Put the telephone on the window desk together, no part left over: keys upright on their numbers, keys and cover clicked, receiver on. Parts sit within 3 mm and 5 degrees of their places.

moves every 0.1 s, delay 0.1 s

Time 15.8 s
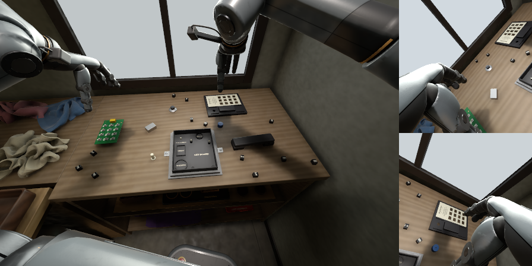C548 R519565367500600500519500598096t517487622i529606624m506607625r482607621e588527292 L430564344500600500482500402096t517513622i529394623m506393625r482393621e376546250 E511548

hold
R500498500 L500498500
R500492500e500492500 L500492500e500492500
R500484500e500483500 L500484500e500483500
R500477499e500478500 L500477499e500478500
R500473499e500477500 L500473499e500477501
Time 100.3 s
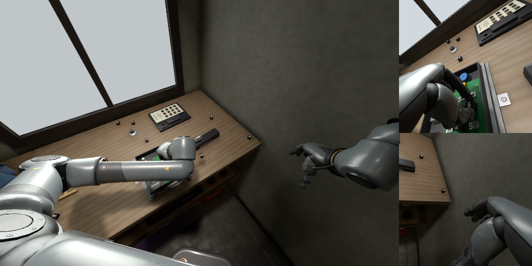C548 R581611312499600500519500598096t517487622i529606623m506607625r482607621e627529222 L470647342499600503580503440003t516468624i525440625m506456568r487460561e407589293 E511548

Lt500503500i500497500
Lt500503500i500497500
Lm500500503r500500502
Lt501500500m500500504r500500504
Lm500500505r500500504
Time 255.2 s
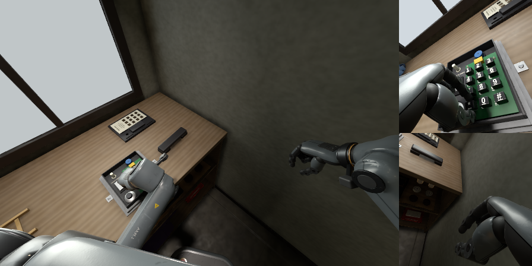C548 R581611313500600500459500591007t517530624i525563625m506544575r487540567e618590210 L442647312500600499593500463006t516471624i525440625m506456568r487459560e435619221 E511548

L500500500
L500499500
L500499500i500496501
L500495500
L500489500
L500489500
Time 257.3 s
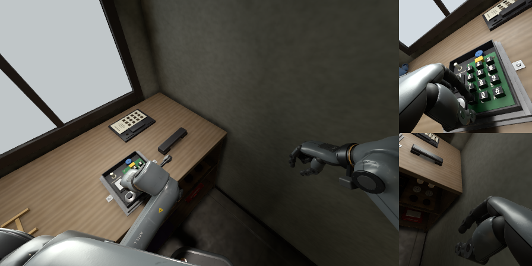C548 R581611313500600500459500591007t517530624i525563625m506544575r487540567e618590210 L445646310498600501593502463006t517470624i525438624m506456575r487460567e436619220 E511548

L501502499i500497502
L501491499
L500483500
L499478500
R499499500 L499483499i500501499
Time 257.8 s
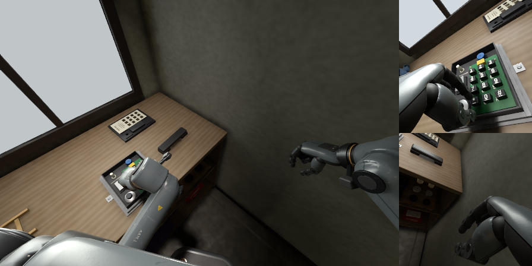C548 R581611312500600500459500591007t517530624i525563625m506544575r487540567e618590210 L445641310499600499593501463008t517470624i525436626m506456575r487460567e437619221 E511548

L500492500
hold
hold
hold
R513501489 L489489501
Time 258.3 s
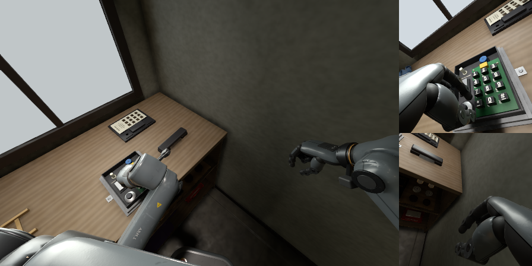C548 R581611313500600500459500591007t517530624i525563625m506544575r487540567e618590210 L445637310499600499593500463007t517470624i525437625m506456575r487460567e437620223 E511548

R527501478 L476478502
R537500470500501500500 L462475503e486500506
R542499466500504500500 L451478505e482498505
R544500465500508500500 L445479506e483497505
R544501465499511500500 L445480506e487499507
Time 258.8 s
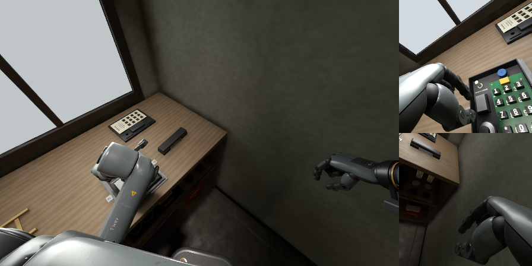C548 R598611299499600500463499593007t517530624i525563625m506544575r487540567e613589195 L427627312500600499593500463007t517470624i525437625m506456575r487460567e432620225 E511548

R544501465499514500500 L445480506e496502511
R544500465499517499500 L445479506e497502515
R544500465499518499500 L446480505e489500517
R544501465499519500500 L447481505e482498518
R544501465500519500500 L456485505e483497515
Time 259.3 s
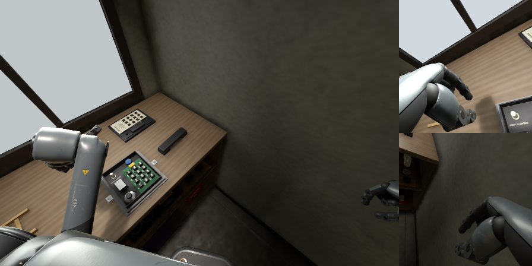C548 R625611279499600500495500600007t517530624i525563625m506544575r487540567e598590176 L394615315500600499593499463007t517470624i525437625m506456575r487460567e425620234 E511548

R542500467500518500500 L468488504e487496511
R535500473499515500500 L483493502e492497505
R526501480499511500500
R514501490
R504500497 L500501500
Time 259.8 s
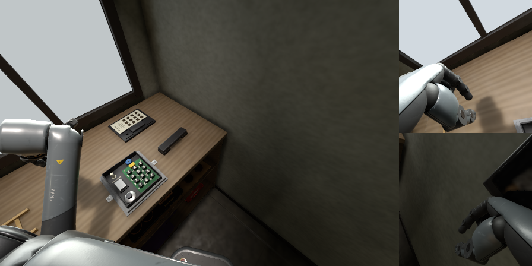C548 R641611266499600500519500598007t517530624i525563625m506544575r487540567e592591172 L386611316500600499593500463007t517470624i525437625m506456575r487460567e421619238 E511548

R500499500500500499500
hold
hold
B507500490
B518500472
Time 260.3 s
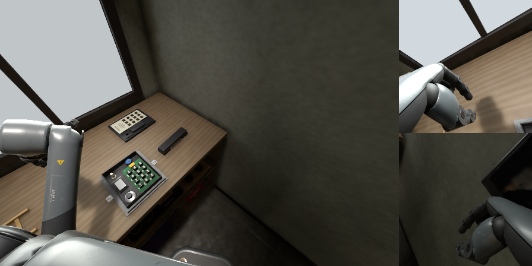C548 R641611266500600500519500598007t517530624i525563625m506544575r487540567e592591172 L386612316500600499593500463007t517470624i525437625m506456575r487460567e422619238 E511548

R501501501 L502501504 B529499454
L503501507 B535498445
B536498446
R501501500500501500500 L501499500500500500500 B530499456
B519500473
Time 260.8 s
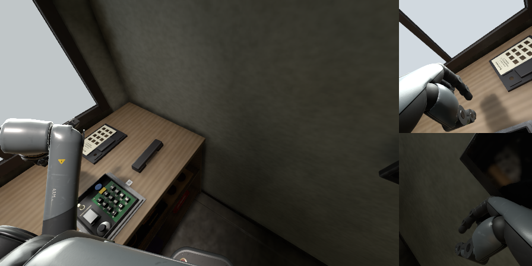C548 R641612265500600500519500598007t517530624i525563625m506544575r487540567e591590170 L386612316500600499593500463007t517470624i525437625m506456575r487460567e421619236 E511548

R498498497500500500500 L498499495 B509500488
B511500488
B524499473
B539498453
R503504506 L504502508 B550497442
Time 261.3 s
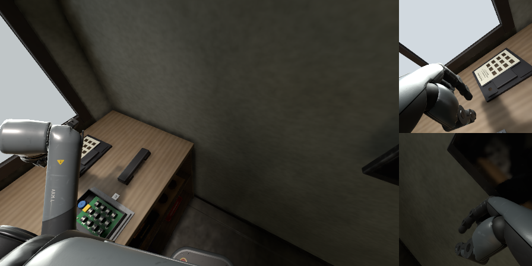C548 R641611267500600500519500598007t517530624i525563625m506544575r487540567e594591174 L386612317500600500593500463007t517470624i525437625m506456575r487460567e422619236 E511548

R503503504 B555497438
B555497439
B549497445
B539498457
B525499474
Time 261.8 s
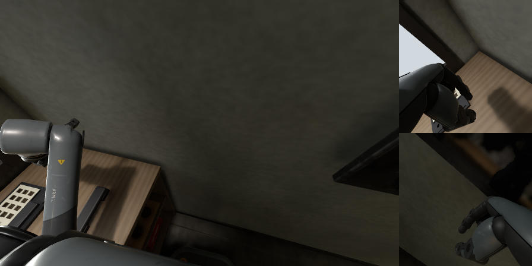C548 R641611265500600499519501598007t517530624i525563625m506544575r487540567e592590170 L386612316500600499593500463007t517470624i525437625m506456575r487460567e421619237 E511548

R499499499 B510500492
R498498498 L497499495
hold
hold
hold
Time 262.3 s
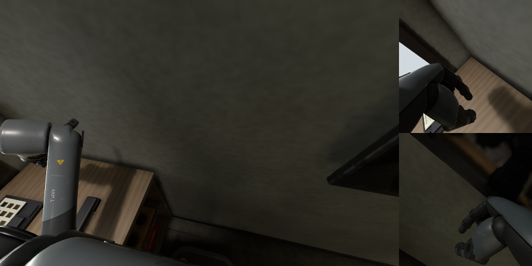C548 R641611266500600500519500598007t517530624i525563625m506544575r487540567e593590172 L386612316500600499593500463007t517470624i525437625m506456575r487460567e422619238 E511548

hold
hold
hold
hold
hold
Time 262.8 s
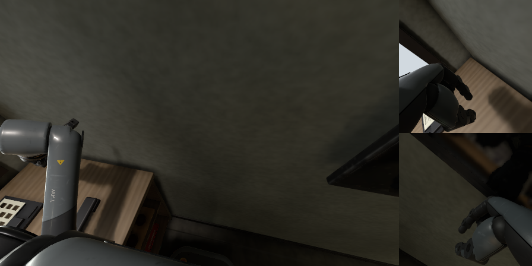C548 R641611266500600500519500598007t517530624i525563625m506544575r487540567e592590172 L386612316500600499593500463007t517470624i525437625m506456575r487460567e422619238 E511548

E503502
E521511
E549525
E574538
E583543
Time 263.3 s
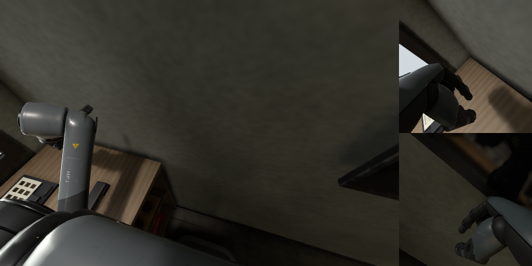C552 R644610250500600500531500595007t517530624i525563625m506544575r487540567e585589162 L397611329500600499588500453007t517470624i525437625m506456575r487460567e423618248 E518552

E568535
hold
hold
hold
hold
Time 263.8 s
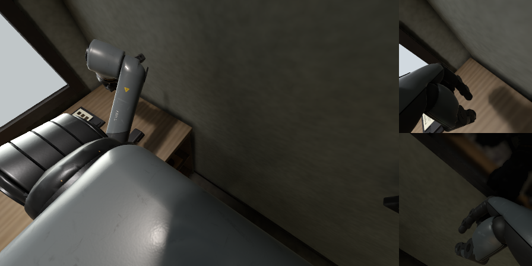C560 R644607212500600500556500583007t517530624i525563625m506544575r487540567e562587144 L428608357500600499572500430007t517470624i525437625m506456575r487460567e431615271 E534560

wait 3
Lt500501500i500498500
Lt500509502i501489503m500499509r500501504
Lt500524502i502476502m500491529r501501521
Lt500535500i503465499m500463546r499477547
Lt500533496i503471496m500441538r496442549
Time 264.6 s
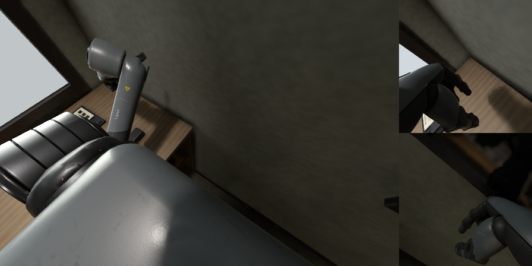C560 R644607212500600500556500583007t517530624i525563625m506544575r487540567e562587144 L428608357500600499571500430046t517492626i527413627m506447606r487459592e431615271 E534560

Lt500521496i502481496m500448519r495440531
Lr497460507
Lm500489499r498481498
hold
hold
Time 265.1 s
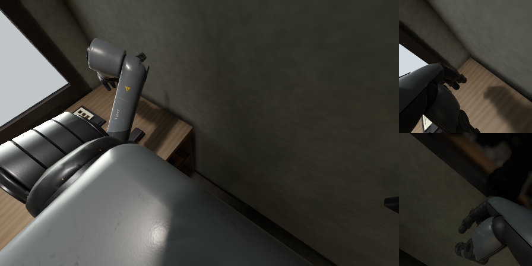C560 R644607212500600500556500583007t517530624i525563625m506544575r487540567e562587144 L428608357500600499571500430096t517513622i529394623m506394625r482396622e431615271 E534560

hold
L483506495t500492502i500502501m500502500r500502500
L466514489500502500500t500486501i499508501m500508500r501507500
L456518485500512500500t500483501i499511501m500512500r501511500
L454518484500523500500t500488500i499512500m500512500r501511500
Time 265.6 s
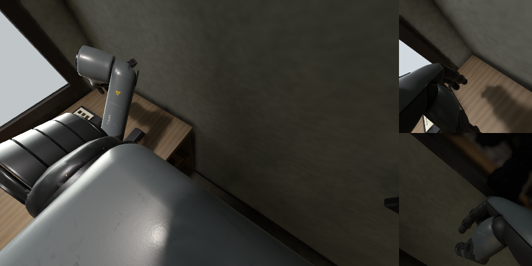C560 R644607212500600500556500583007t517530624i525563625m506544575r487540567e562587144 L416613353500600499566499425082t517499624i528402625m506400624r483401621e428614260 E534560

L459515485501531500500t500488500i499512500m500512500r501511500
L467512489501536500500t500495500i499512500m500512500r501511500
L474509492501537500500t500495500i499511500m500512500r501511500
L478508493501538500500t500496500i500505500m500505500r500505500
L480508493501538500500t500501500i500501500m500501500r500505500
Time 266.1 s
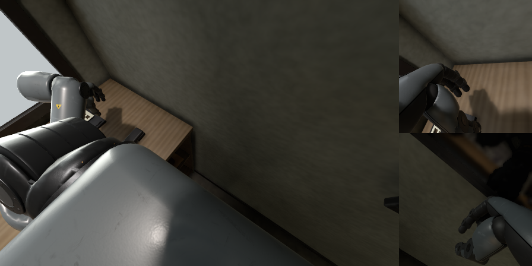C560 R644607212500600500556500583007t517530624i525563625m506544575r487540567e562587144 L399619347500600499507499400054t517489623i527419625m506418624r484417621e418603243 E534560

L480507493500538500500t500496500i500502500m500501500
L480507494500538500500t500499500m500502500r500502500
L481507495500538500500t500497500m500501500
L481508494500538500500t500496500i500503500m500502500
L481507494500538499500t500499500i500499500m500501500e480486524
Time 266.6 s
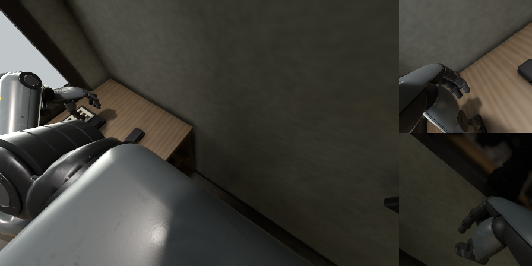C560 R644607212500600500556500583007t517530624i525563625m506544575r487540567e562587144 L390623344499600499446499416051t517486624i527420625m506419625r484419621e406594244 E534560

L481507494500538499500t500501500i500499500
L481507494500538500500
L481507494500538501500
L481508494500538500500e481473528
L481508494500537500500e479464526
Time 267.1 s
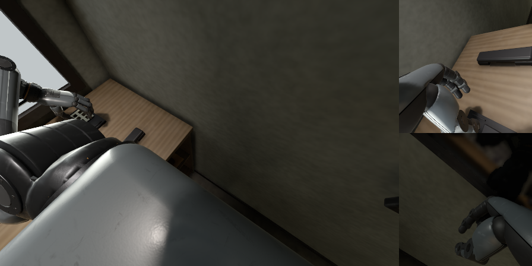C560 R644607212500600500556500583007t517530624i525563625m506544575r487540567e562587144 L379627340500600500402500480050t517486624i527420625m506420625r484419621e394582261 E534560

L481508494500537501500e481461527
L481509494500538501500e487464530
L481511494500536500500e493470530
L485517495500529500500e497480526
L490521496500521501500e500491519
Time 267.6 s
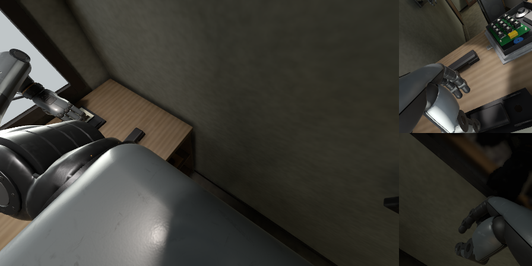C560 R644608212500600500556500583007t517530624i525563625m506544575r487540567e562587144 L369632337500600500408500539050t517486624i527420625m506420625r484419621e388567274 E534560

L494514498500511501500e501497510
hold
hold
L501500500
L500503500
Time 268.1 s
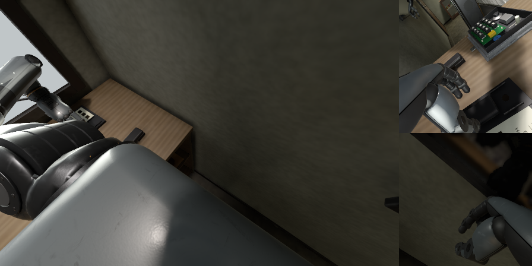C560 R644607212500600500556500583007t517530624i525563625m506544575r487540567e562586144 L367637336499600500415500552050t517486624i527420625m506420625r484419621e388565279 E534560

L499512500500501500500
L499521499
L499525499
L499523500
L500514500
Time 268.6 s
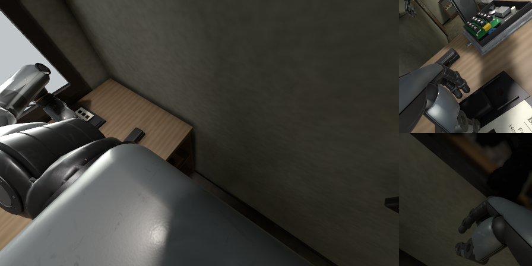C560 R644607212500600500556500583007t517530624i525563625m506544575r487540567e562586144 L367647336500600499415500553050t517486624i527420625m506420625r484419621e390570282 E534560

hold
hold
hold
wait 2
Lt500495500i500505500m500505500r500505500
hold
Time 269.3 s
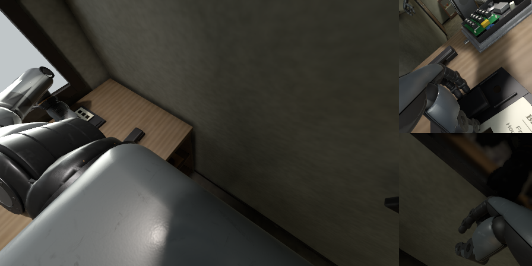C560 R644607212500600500556500583007t517530624i525563625m506544575r487540567e562586144 L367648336499600500415500553050t517487624i527420625m506420624r484420621e390570283 E534560

Li500501500m500505500r500505500
Lt500496500i500498500m500505500r500506500
Lt500496500m500505500
Lt500496500m500505500r501506500
Lt500499500m500499500r500500499
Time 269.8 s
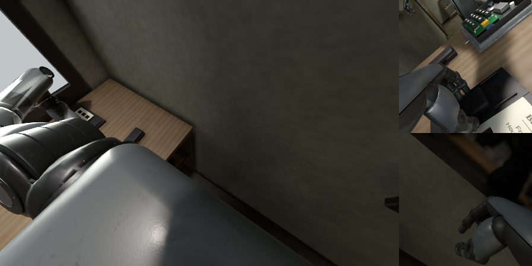C560 R644607212500600500556500583007t517530624i525563625m506544575r487540567e562586144 L367648336499600500415499553041t517482624i526422625m506427625r485427621e390570283 E534560

Lt501489498i499507499m500503499r500503499
Lt502476494i499514498m500506498r500504499
Lt503468490i499518496m500510497
Li499513497r500506499
L500498500t503469491i499515497m500513497
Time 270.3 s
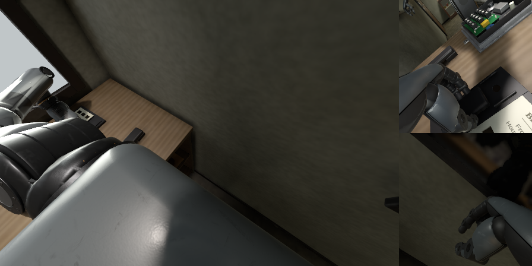C560 R644607212500600500556500583007t517530624i525563625m506544575r487540567e562586144 L367648336499600500415500553034t517478623i526427624m506427624r485428621e391570283 E534560

L500491500
L500479500t502469490
L500469500m500512496r500506499
L500463500
L501464500e494481492
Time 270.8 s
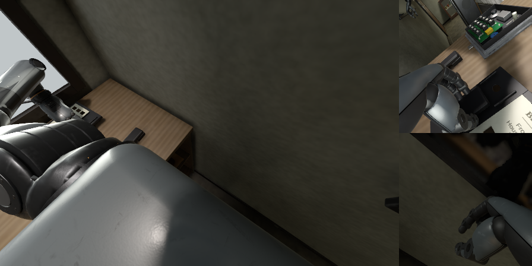C560 R644607212500600500556500583007t517530624i525563625m506544575r487540567e562586144 L367638336499600500415500553034t517478623i526428624m506428625r485429621e389567280 E534560

L500470500e495483495
L500480500
L500491500
hold
hold
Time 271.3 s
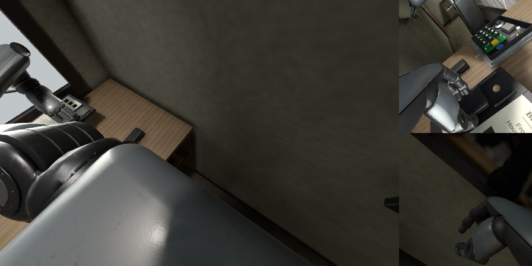C560 R644607212500600500556500583007t517530624i525563625m506544575r487540567e562587144 L367627336499600500415500553034t517478623i526428624m506428625r485429621e387560277 E534560

hold
B497500502
B487500507
B472500514
B459499521
L496499494 B449499527
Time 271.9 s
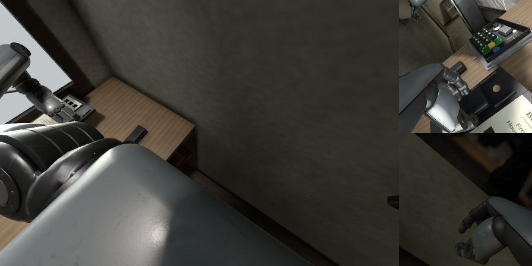C560 R644608211499600499556501583007t517530624i525563625m506544575r487540567e560586141 L367627335499600499415500553034t517478623i526428624m506428625r485429621e384560272 E534560

R498499497 B442498530
R500500500 B440498529
B442498528
B447499524
B455499520
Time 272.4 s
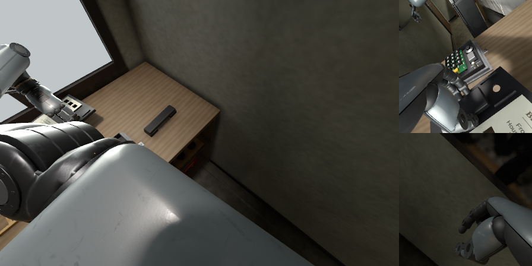C560 R644607212500600500556500583007t517530624i525563625m506544575r487540567e562587143 L367627336500600500415500553034t517478623i526428624m506428625r485429621e385560274 E534560

L501499502500500501500 B467499515
R502501501 L502499503 B481500508
B493500504
B497500513
L502500502 B495500531
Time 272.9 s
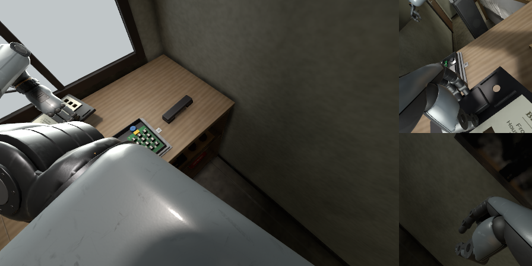C560 R644607212500600500556500583007t517530624i525563625m506544575r487540567e563587145 L367627336499600500415499553034t517478623i526428624m506428625r485429621e387560278 E534560

R499500500 L498500497 B491499550
R497498498 B489499561
R498498499 B487499566
L500499500t501469490r501506498 B487499565
B488499561
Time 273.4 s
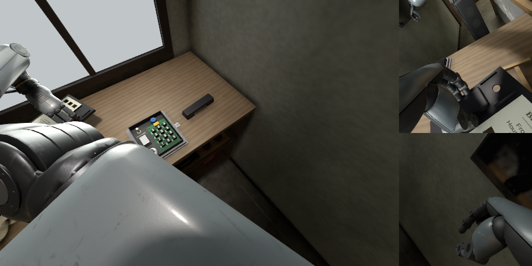C560 R644607212500600500556500583007t517530624i525563625m506544575r487540567e563587144 L367627336499600500415499553034t517478623i526428624m506428625r485429621e387560277 E534560

B491499550
B493499535
R500500499 L501500501 B496500517
L502500502
R501501499 L503499502
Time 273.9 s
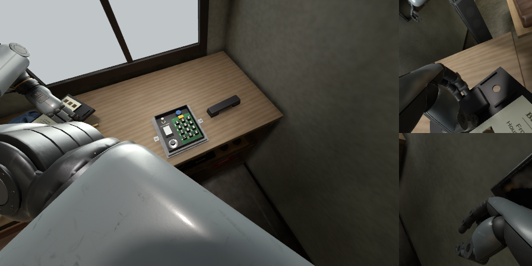C560 R644607212500600500556500583007t517530624i525563625m506544575r487540567e563587144 L367627336499600500415499553034t517479623i526428624m506428625r485429621e387560277 E534560

hold
hold
hold
R500500500
hold
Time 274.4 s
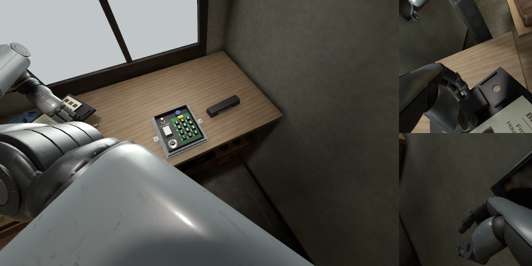C560 R644607212500600500556500583007t517530624i525563625m506544575r487540567e562587144 L367627336499600500415499553034t517479623i526428624m506428625r485429621e387560277 E534560

hold
hold
L503499500500502500500
L516500500500510500500
L531501500500519500500
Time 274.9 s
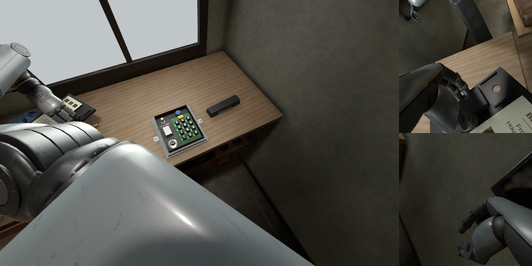C560 R644607212500600500556500583007t517530624i525563625m506544575r487540567e562587144 L367627336499600500416499554034t517479623i526428624m506428625r485429621e387560277 E534560

L543500501500526500500
L549500501500530500500
L550501501500531500500e500494505
L550501500500531500500e500491509
L549501500500531500500
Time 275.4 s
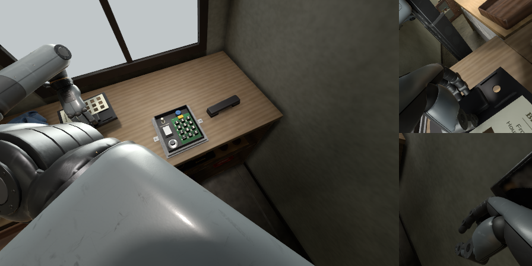C560 R644608212500600500556500583007t517530624i525563625m506544575r487540567e562587144 L392628337498600500455499589034t517479623i526428624m506428625r485429621e386558277 E534560

L550500501500531499500
L550500502500531499500e505490525
L550501501500531499500e507479531
L550501501500530499500e511477536
L549501501500530500500e514480539
